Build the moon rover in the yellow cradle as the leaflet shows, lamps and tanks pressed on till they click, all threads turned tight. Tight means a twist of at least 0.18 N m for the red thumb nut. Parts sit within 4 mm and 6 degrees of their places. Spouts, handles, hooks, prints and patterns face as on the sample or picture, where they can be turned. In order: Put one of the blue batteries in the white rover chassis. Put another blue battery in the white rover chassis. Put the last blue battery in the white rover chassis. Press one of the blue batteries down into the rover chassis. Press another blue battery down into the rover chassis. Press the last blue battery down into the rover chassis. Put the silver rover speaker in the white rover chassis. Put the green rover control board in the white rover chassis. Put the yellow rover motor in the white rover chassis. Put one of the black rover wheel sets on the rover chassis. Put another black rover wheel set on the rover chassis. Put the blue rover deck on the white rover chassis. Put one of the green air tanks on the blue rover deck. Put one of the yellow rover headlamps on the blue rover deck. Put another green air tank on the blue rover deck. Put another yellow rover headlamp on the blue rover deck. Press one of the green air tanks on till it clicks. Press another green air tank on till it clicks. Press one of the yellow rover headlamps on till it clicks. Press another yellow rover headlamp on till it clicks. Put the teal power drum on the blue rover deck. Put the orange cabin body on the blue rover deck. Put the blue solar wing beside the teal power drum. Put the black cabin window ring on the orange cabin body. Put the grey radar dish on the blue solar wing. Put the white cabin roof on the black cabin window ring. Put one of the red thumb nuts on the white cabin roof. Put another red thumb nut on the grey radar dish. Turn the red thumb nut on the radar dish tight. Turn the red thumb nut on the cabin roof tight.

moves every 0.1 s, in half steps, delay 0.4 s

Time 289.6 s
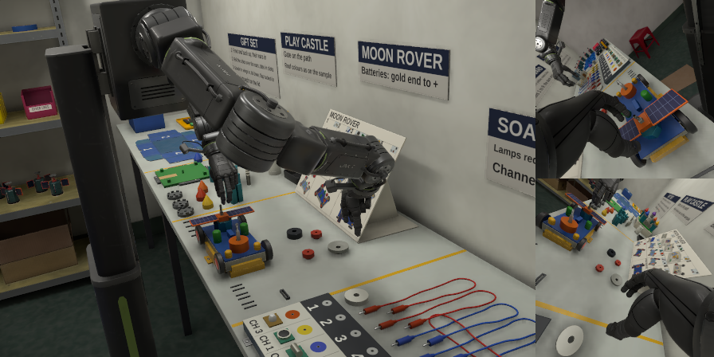C520 R530629506500600499492501600053t513506605i520572605m505572605r492533556l482532550e488556436 L455632579500600500458500591041t512488605i520434605m505434605r491466555l482467550e417551661

R440544623502526500500 L524480628500492500500e442458506
R438544624502528500500 L524480628500494500500
R440544623500528498500 L522480628500494500500
R440546623500528498500 L524482628500494498500
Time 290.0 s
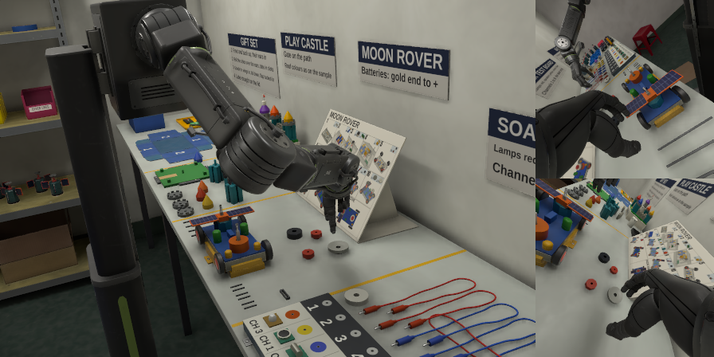C520 R520637527500600500506500600053t513506605i520572605m505572605r492533556l482532550e487570445 L459627600500600500455500589041t512488605i520434605m505434605r491466555l482467550e410537666

R442548621500526498500 L523482626500494498500
R445548615500524500500 L524482628500494500500
R454546591500520500500 L523482626500494500500
R467540565500514498500 L523486620500494500500
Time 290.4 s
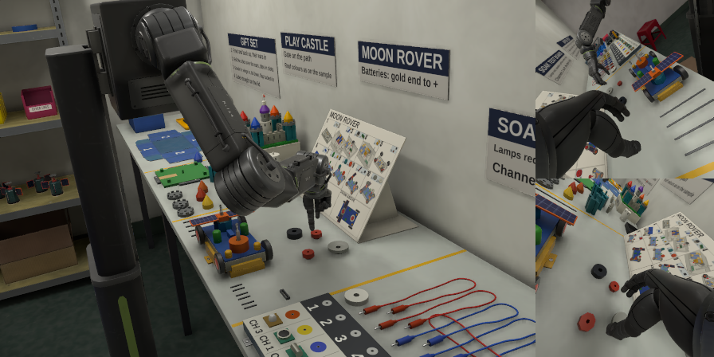C520 R511645548500600500522500598053t513506605i520572605m505572605r492533556l482532550e479585461 L463624621499600500451500587041t512488605i520434605m505434605r491466555l482467550e402532666

R479528535500510498500 L517496597
R488514516 L514502571502496500500
L507504539
hold
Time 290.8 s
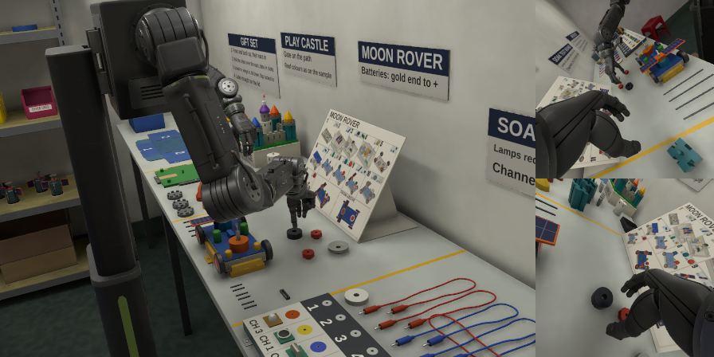C520 R503652567499600500534500594053t513506605i520572605m505572605r492533556l482532550e470594477 L467621643500600499448501586041t512488605i520434605m505434605r491466555l482467550e401531666

R500500498
hold
hold
hold
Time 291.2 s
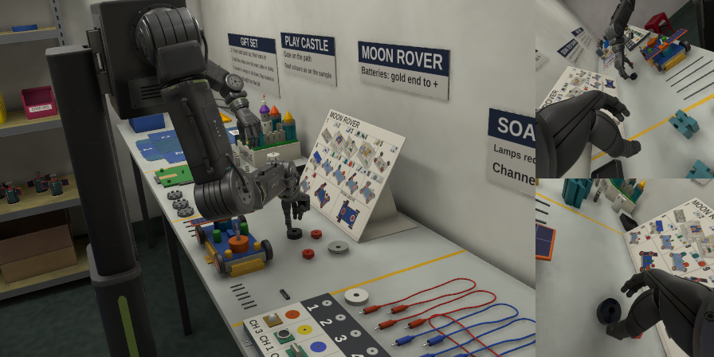C520 R501655571500600500537500593053t513506605i520572605m505572605r492533556l482532550e468595480 L470622655500600499447501585041t512488605i520434605m505434605r491466555l482467550e403532666

hold
L499498496
L501498494
hold
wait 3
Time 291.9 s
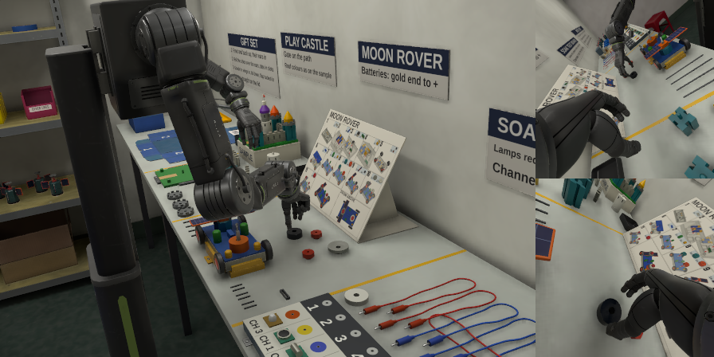C520 R501655571500600500537500593053t513506605i520572605m505572605r492533556l482532550e468595480 L470622655500600500446500584041t512488605i520434605m505434605r491466555l482467550e403532666

R497516496
R497530496
R497540496
R498538498t500502500i500496500m500497500
R500528498t500508500i500494500m500492500
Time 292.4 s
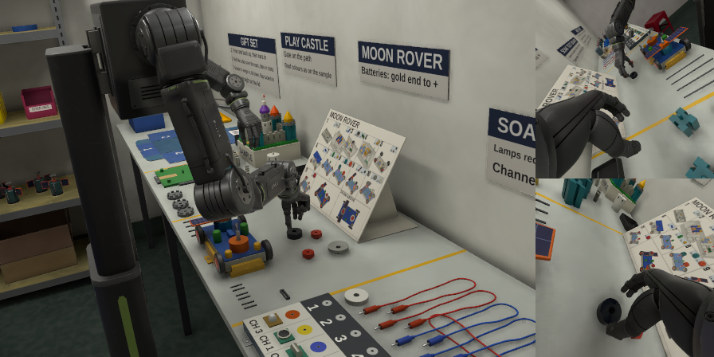C520 R501655571500600500537500593053t513506605i520572605m505572605r492533556l482533550e468595480 L470622655500600500446500584041t512488605i520434605m505434605r491466555l482467550e403532666

R500518498t500510500m500493500
Rt500504500i500495500m500495500
Rt500503500i500495500m500496500
Rt500498500i500495500m499500500
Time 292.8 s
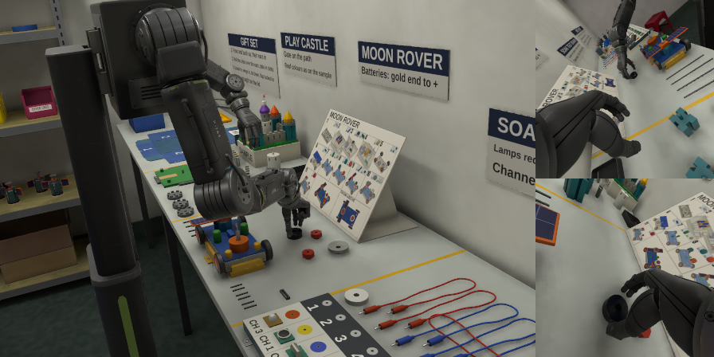C520 R501662570500600500537500593051t513507605i520570605m505571605r492533556l482532550e467596482 L470622655500600500446500584041t512488605i520434605m505434605r491466555l482467550e403532666

R498500498t500506499i500499500m500499500r500500499
Rt501513498i500498500m500496499r500500498l500501498
Rt501518497i499496499m500493498r500500497l501500498
Rt501514497i499494499l501500498
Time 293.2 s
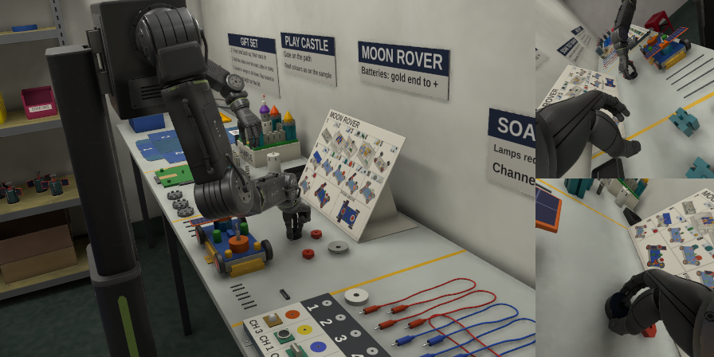C520 R501663570500600500537500593040t513512605i520565605m505564605r492533556l482533550e467596483 L470622655500600500446500584041t512488605i520434605m505434605r491466555l482467550e403532666

Rt501515497i499491499m500491498r500500498l501500498
Rr500500498
Rr500500498l500500498
R499488496r500500498l500500498
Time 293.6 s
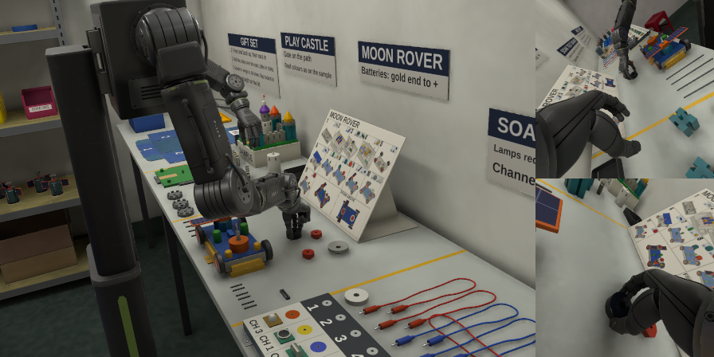C520 R501663570500600500537500593037t513515604i520565605m505564605r492533553l483533547e467596483 L470622655500600500446500584041t512488605i520434605m505434605r491466555l482467550e403532666

R497468496
R490440489r500500498l500501498
R479412479
R465398462
R448400447t502515497r500501499l500501499
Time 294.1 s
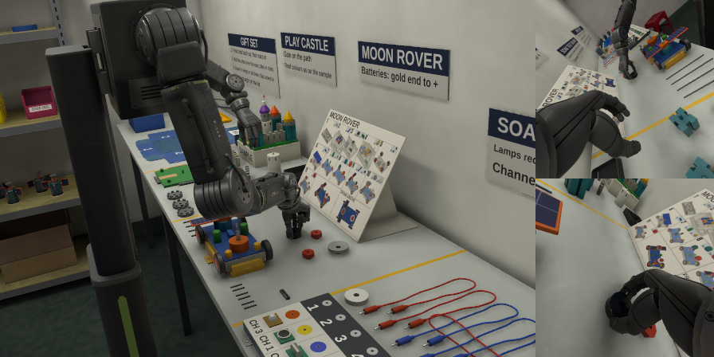C520 R501662570500600500537500593037t513515604i520565605m505564605r492533550l482533545e467596482 L470622655500600500446500584041t512488605i520434605m505434605r491466555l482467550e403532666

R432412433
R421430422
R414442415
R409452412500502502500t501515497r500501499
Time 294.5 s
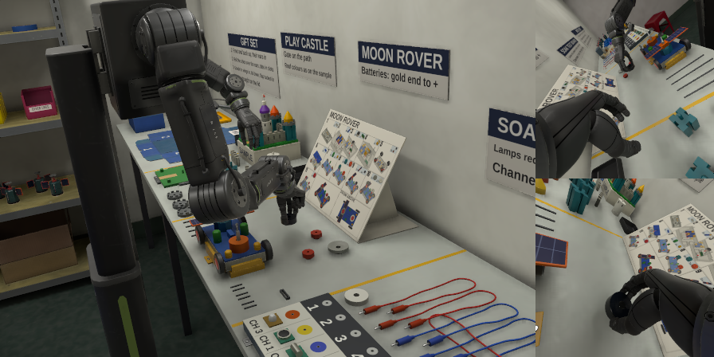C520 R496647566500600500537500593037t513515604i520565605m505564605r492533549l482534543e464594473 L470622655500600500446500584041t512488605i520434605m505434605r491466555l482467550e403532666

R409456410
R409462410
R418470420
R437484438r499501499
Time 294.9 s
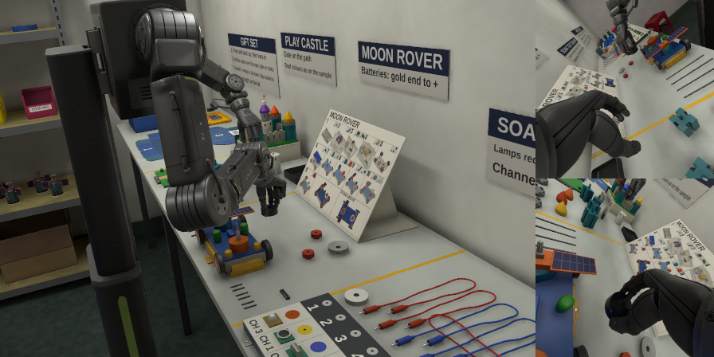C520 R482636553500600500538500593037t513515604i520565605m505564605r492534548l482535543e456590458 L470622655500600500446500584041t512488605i520434605m505434605r491466555l482467550e403532666

R458494457
R474500475
R486500486
hold
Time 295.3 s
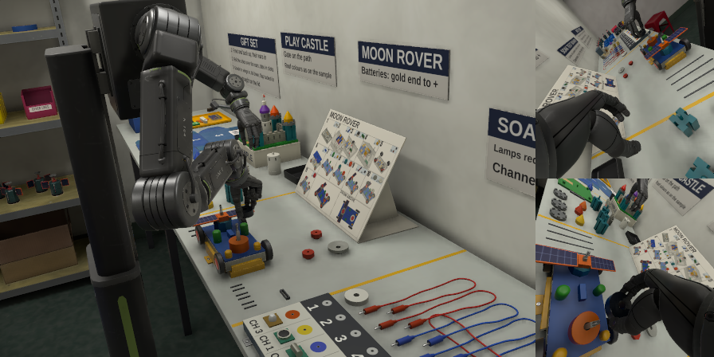C520 R469631540500600500538500592037t513515604i520565605m505564605r492535547l482535543e446581445 L470622655500600500446500584041t512488605i520434605m505434605r491466555l482467550e403533666

hold
R497500496
hold
hold
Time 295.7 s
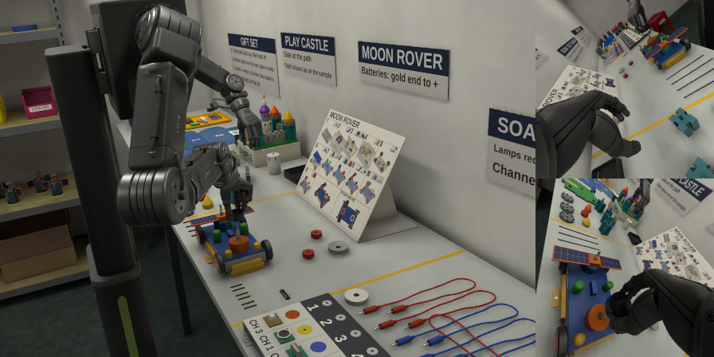C520 R465630537500600500538500592037t513515604i520565605m505564605r491536547l482535543e444578442 L470622655500600500446500584041t512488605i520434605m505434605r491466555l482467550e403533666

hold
R502518498
R503536495
R501552496
R499556496
R500556498
R500550498
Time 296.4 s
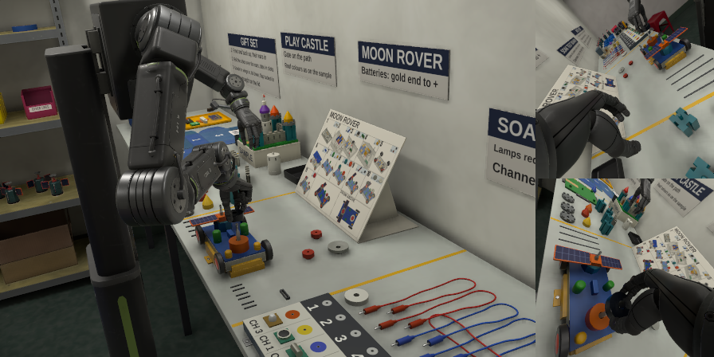C520 R465632537500600500538500592037t513515604i520565605m505564605r491536547l482535543e444579442 L470622655500600500446500584041t512488605i520434605m505434605r491466555l482467550e403532666

R500536498
R500522498
hold
Rt500511498i499494499m500494499
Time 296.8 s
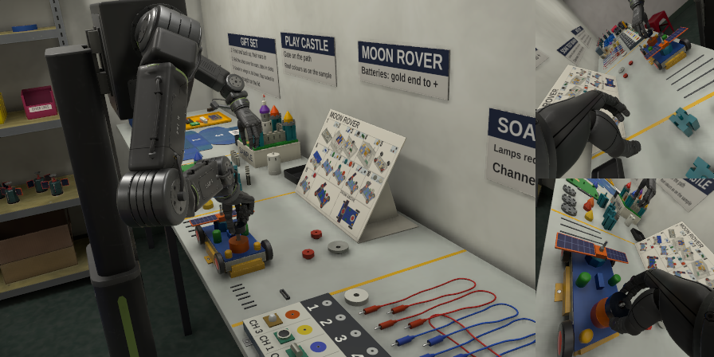C520 R466641537500600500538500592037t513515604i520565605m505564605r491536547l482535543e444580444 L470622655500600500446500584041t512488605i520434605m505434605r491466555l482467550e403532666

Rt500504500i500498500m500498500
Rt500499500i500501500m500501500
Rt500499500m500501500
Rt500499500i500502500m500502500
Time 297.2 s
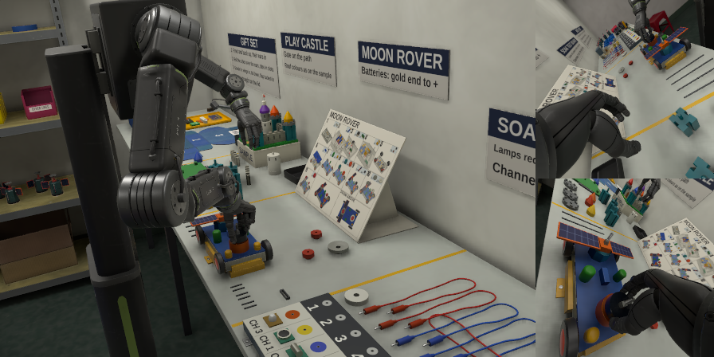C520 R466645537500600500538500592037t513515604i520565605m505564605r491536547l482535543e444580444 L470622655500600500446500584041t512488605i520434605m505434605r491466555l482467550e403532666

Rt500498500i500503500m500502500
Rt500496500i500504500m500504500
Rt500497500i500502500r500500501l500500501
Rr500499503l500499503
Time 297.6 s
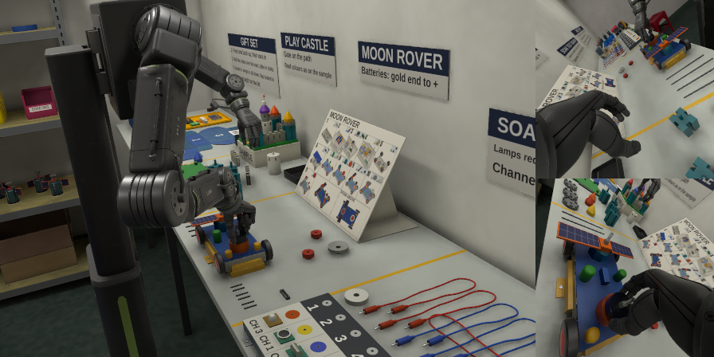C520 R466645537500600500538500592040t513513604i520566605m505565606r491536547l482535543e444580444 L470622655500600500446500584041t512488605i520434605m505434605r491466555l482467550e403532666

Rr500498506
Rl501499504
Rr500500503l500500503
Rr500501503
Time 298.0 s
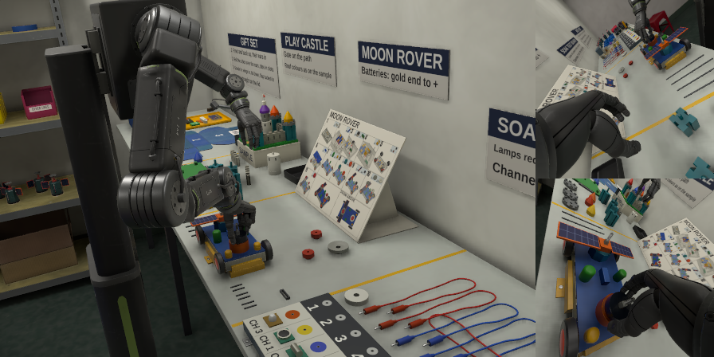C520 R466645537500600500538500592047t513510605i520570605m505569606r491535548l482534544e444580444 L470622655500600500446500584041t512488605i520434605m505434605r491466555l482467550e403532666

Rr500500502l500500501
Rl500500501
Rr500500501
Rr500500501
R500488498l501500501
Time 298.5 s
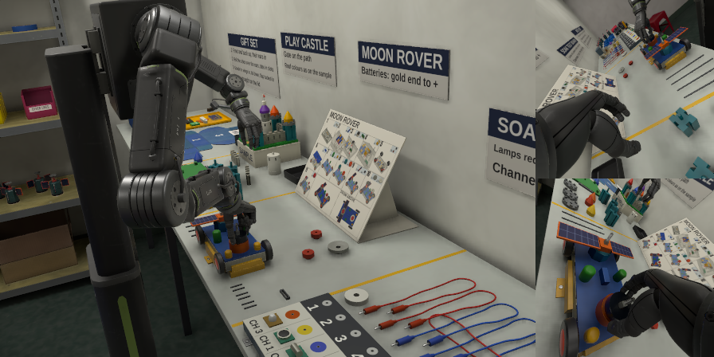C520 R466645537500600500538500592047t513509605i520570605m505569605r491534555l481534549e444580444 L470622655500600500446500584041t512488605i520434605m505434605r491466555l482467550e403532666

R504468497
R522448501
R553438505l500499500
R586448510t500494500i500505500m500506500
R611472513t500492500i500508500m500508500l500499501
R623498515
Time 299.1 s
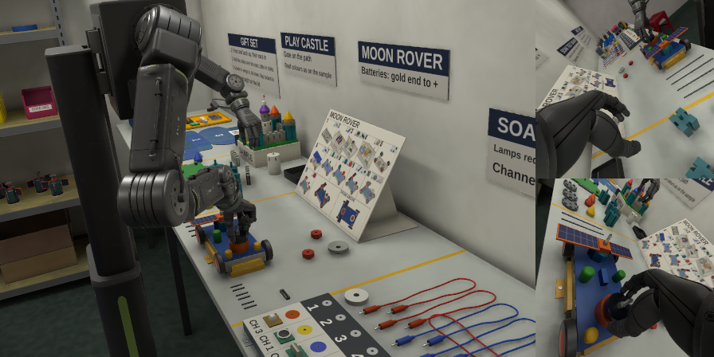C520 R466642537500600500538500592047t513509605i520570605m505569605r491534556l482534550e445580443 L470622655500600500446500584041t512488605i520434605m505434605r491466555l482467550e403532666

R629516517
R629524517
R629526517
R629530517502498498500
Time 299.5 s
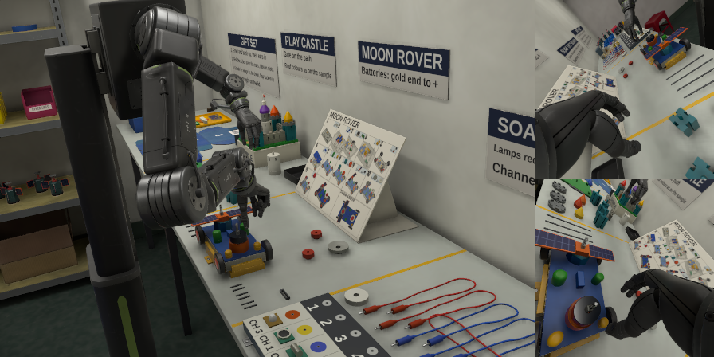C520 R480635538500600500538500592059t513504605i520575606m505575606r491534556l482533550e458581445 L470622655500600500446500584041t512488605i520434605m505434605r491466555l482467550e403532666

R627532517
R623542515
R613556513
R590564510
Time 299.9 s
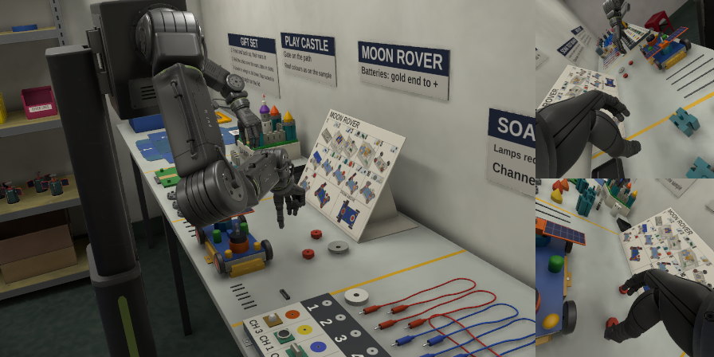C520 R502639541499600500538501593063t513501605i520577605m505577605r491534556l482532550e472582451 L470622655500600500446500584041t512488605i520434605m505434605r491466555l482467550e403532666

R557560506
R529546502
R510528499
R502514498
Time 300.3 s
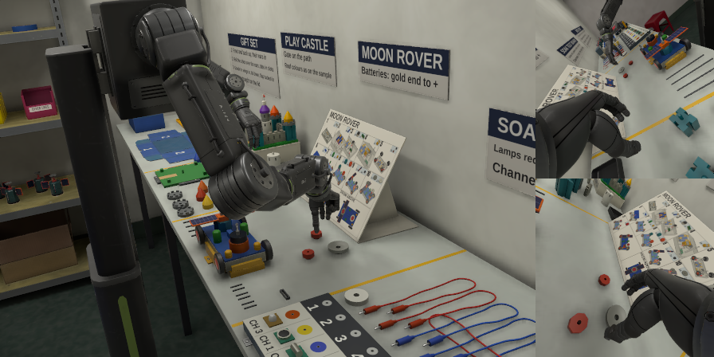C520 R522647544500600500537500593063t513501605i520577605m505577605r491534556l482532550e483583460 L470622655500600500446500584041t512488605i520434605m505434605r491466555l482467550e403532666

hold
R500502498500500500500
hold
hold
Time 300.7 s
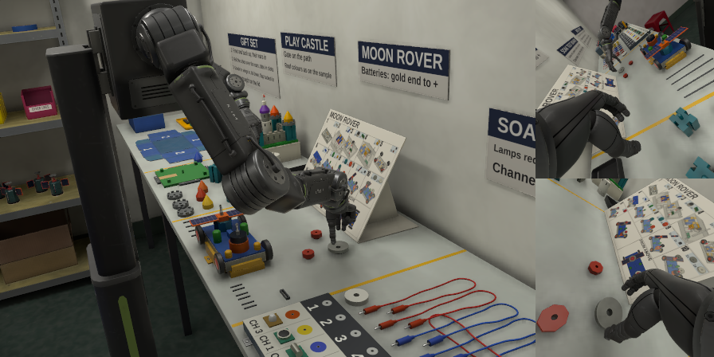C520 R528655545500600500537500593063t513501605i520577605m505577605r491534556l482532550e484584464 L470622655500600500446500584041t512488605i520434605m505434605r491466555l482467550e403532666

hold
R497514496
R497530496
R497538496
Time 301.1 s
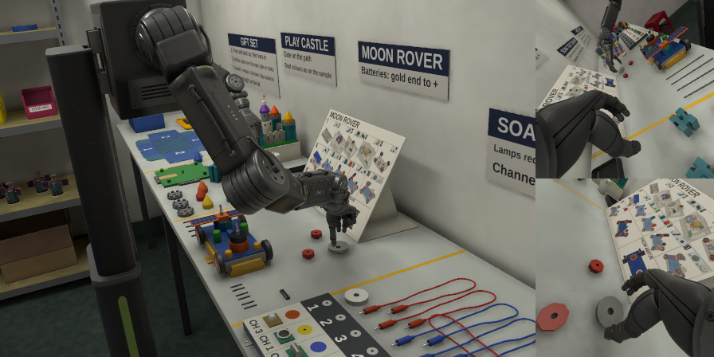C520 R528655545500600500537500593063t513501605i520577605m505577605r491534556l482532550e485584464 L470622655500600500446500584041t512488605i520434605m505434605r491466555l482467550e403532666

R498538498t500503500i500498500m500497500
R498528498t500508500i500492500m500492500
R500518498t500501500i499500500m500499500
Rt500506500i500498500m500498499r500500499l501500499
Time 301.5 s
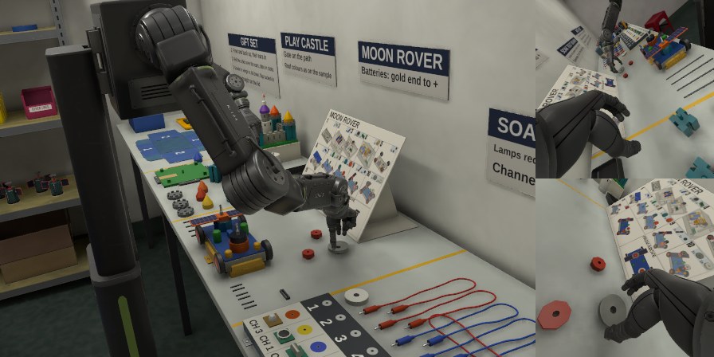C520 R528659544500600500537500593063t513501605i520577605m505577605r491534556l482532550e484585465 L470622655500600500446500584041t512488605i520434605m505434605r491466555l482467550e403532666

Rt500501500i500498500m500498500r501500500
Rt500504500m500495500r501500500
Rt500504500i500496500m500495500r500500501
Ri500496500m500499500r499500500
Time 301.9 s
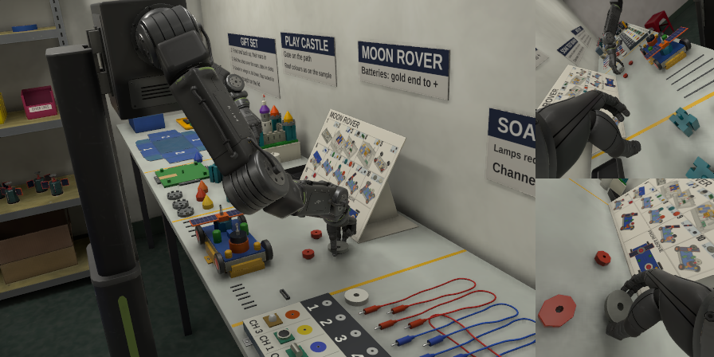C520 R528663544500600500537500593055t513506605i520575606m505573605r491534555l482532550e484585467 L470622655500600500446500584041t512488605i520434605m505434605r491466555l482467550e403532666

Rt500499500i500495500
Rt500505500i500499500m500497500
Rt500511499i499496500m500494499r500500498l500501499
Rt501517498i499495499m500492498l500500498
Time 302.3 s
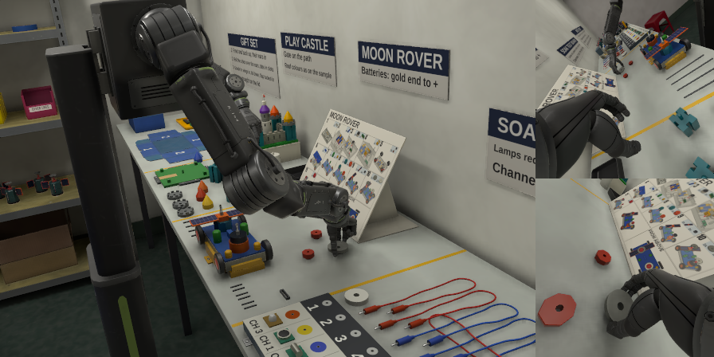C520 R528663544500600500537500593049t513508605i520570606m505570605r492534556l483532550e484585467 L470622655500600500446500584041t512488605i520434605m505434605r491466555l482467550e403532666

Ri499494499r500500497
R492490501t501516498i500492499m500491498l501500498
R482474502r500500498l501501498
R459456510r500500498
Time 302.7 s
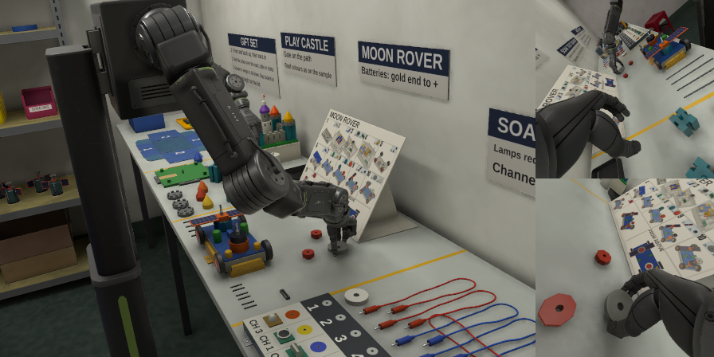C520 R528663544500600500537500593047t513509605i520570606m505569605r491534554l482533549e484585467 L470622655500600500446500584041t512488605i520434605m505434605r491466555l482467550e403532666

R430444518r500500498l500500498
R405442525
R389444531r500500498l500500498
R384448534500502500500
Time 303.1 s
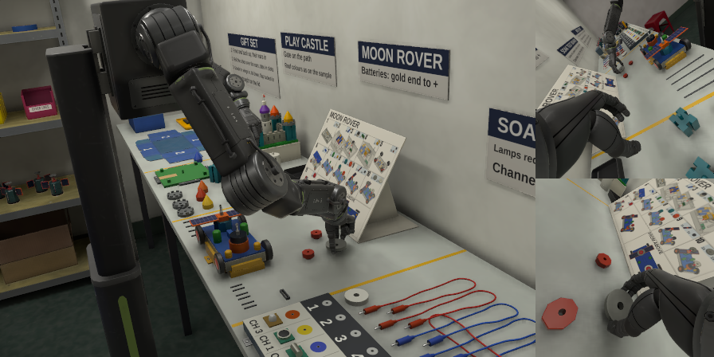C520 R526660545500600500537500593046t513510605i521569605m505569605r492534552l483533546e483586465 L470622655500600500446500584041t512488605i520434605m505434605r491466555l482467550e403532666

R382450534
R380452535r500501498l500501499
R380452535
R380452535
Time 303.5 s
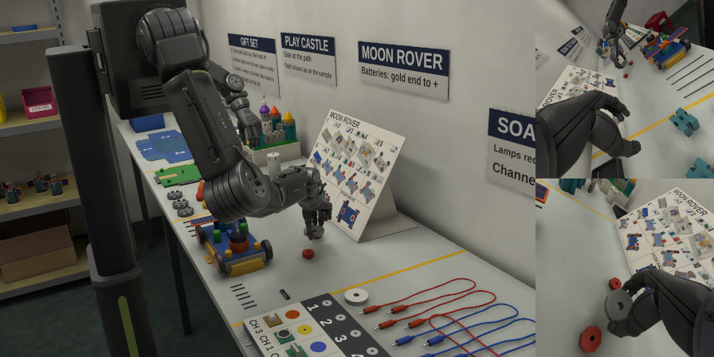C520 R509651550500600500537500593046t513510605i521569605m505569605r492534549l482533544e473588462 L470622655500600500446500584041t512488605i520434605m505434605r491466555l482467550e403532666

R379452533
R381452532
R379452533
R382454534
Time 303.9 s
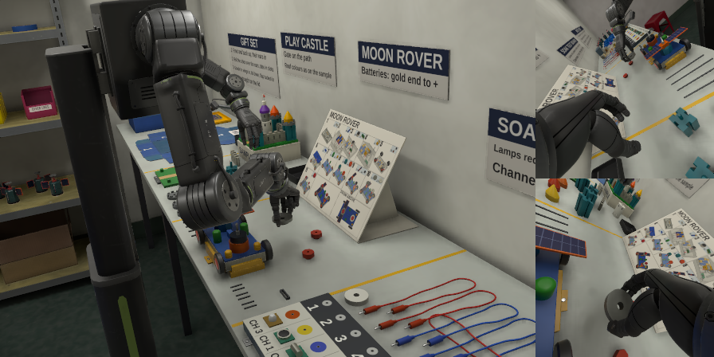C520 R489643557500600500538500593046t513510605i521569605m505569605r492535548l482534543e460592464 L470622655500600500446500584041t512488605i520434605m505434605r491466555l482467550e403532666

R382456534
R397464528
R420478521
R447490513
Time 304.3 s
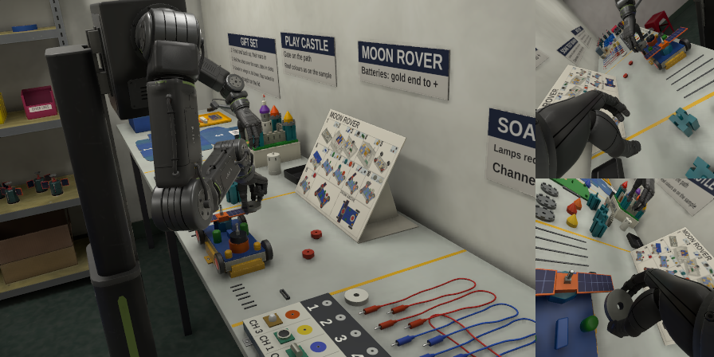C520 R469635563500600500538500593046t513510605i521569605m505569605r492535548l482534543e446594468 L470622655500600500446500584041t512488605i520434605m505434605r491466555l482467550e403532666

R469498506
R484500502
R492500501
hold
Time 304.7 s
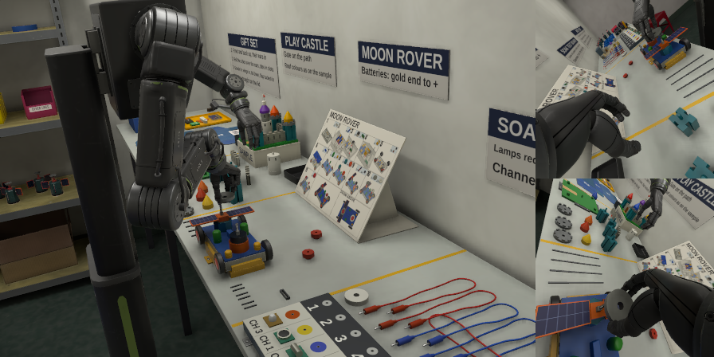C520 R455630568500600500538500593046t513510605i521569605m505569605r492535548l482534543e436594472 L470622655500600500446500584041t512488605i520434605m505434605r491466555l482467550e403532666

R498500498
hold
R499500496500502500500
hold
